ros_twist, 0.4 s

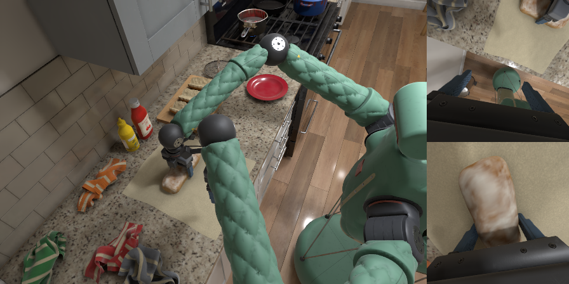R 814 160 456, 0 0 -100, -99 15 0, 80. L 579 302 695, 0 0 -100, 0 -100 0, 110. Base. Camera 411 681 1366, 27 -58 -76, -94 -33 -8

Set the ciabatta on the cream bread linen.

right_twist: {linear: {x: 0.001, y: 0.001, z: -0.002}, angular: {x: 0.02, y: 0.02, z: 0.00}}
right_gripper: {position: 0.110}
left_twist: {linear: {x: 0.000, y: 0.000, z: 0.000}, angular: {x: 0.00, y: 0.00, z: 0.00}}
left_gripper: {position: 0.110}
cmd_vel: {linear: {x: 0.000, y: 0.000}, angular: {z: 0.000}}
